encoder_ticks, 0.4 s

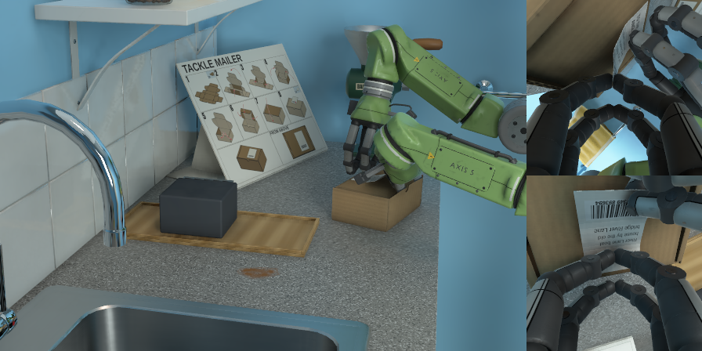R joints -4 -12 66 69 133 154 46, 504 -102 82, 9 28 -96, 13 95 29, 0, tips 19 -6 144, 18 6 147, -18 7 146, -18 -6 146. L joints -12 -51 83 70 83 -87 170, 423 -79 102, 22 -87 -45, 62 -23 75, 0, tips 18 4 146, 18 -7 146, -18 -5 147, -18 5 147. Torso joints 746. Base. Camera 103 1333 532, 38 -88 -30, -92 -40 1
2007,1916,2795,2830,3557,3797,2568,0,19,-6,144,18,6,147,-18,7,146,-18,-6,146,1916,1463,2988,2843,2988,1064,3987,0,18,4,146,18,-7,146,-18,-5,147,-18,5,147,746,0,0,2048

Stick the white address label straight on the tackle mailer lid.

2008,1923,2755,2849,3581,3767,2588,0,19,6,139,18,-17,133,-18,-17,133,-18,16,134,1916,1468,2988,2839,2988,1063,3989,0,18,-11,138,18,14,135,-18,18,133,-18,-18,133,745,0,0,2048
